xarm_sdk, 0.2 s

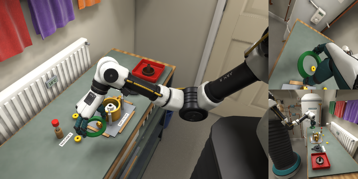R 504 -222 152, 1 -1 -100, 62 79 0, 84, tips 15 -3 124, 23 97 125, 6 96 125, -10 41 57, -21 41 52. Base. Camera 336 234 756, 3 -74 -67, -100 -6 2
arm.set_servo_cartesian([503.9, -221.7, 151.5, -179.9, 0.5, 141.8])
arm.set_gripper_position(746)
arm.move_thumb(14.7, -3.0, 124.4)
arm.move_index(23.5, 96.6, 125.4)
arm.move_middle(6.4, 96.0, 125.3)
arm.move_ring(-10.2, 41.5, 56.9)
arm.move_little(-21.5, 40.8, 51.5)
base.move(0.0, 0.0, 0.0)

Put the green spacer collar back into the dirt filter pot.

arm.set_servo_cartesian([490.5, -284.1, 164.9, -180.0, 0.1, 144.8])
arm.set_gripper_position(618)
arm.move_thumb(15.7, 11.8, 125.9)
arm.move_index(22.8, 88.8, 126.4)
arm.move_middle(6.4, 89.0, 125.0)
arm.move_ring(-10.5, 41.7, 56.7)
arm.move_little(-21.3, 41.3, 51.0)
base.move(0.0, -0.2, 0.0)
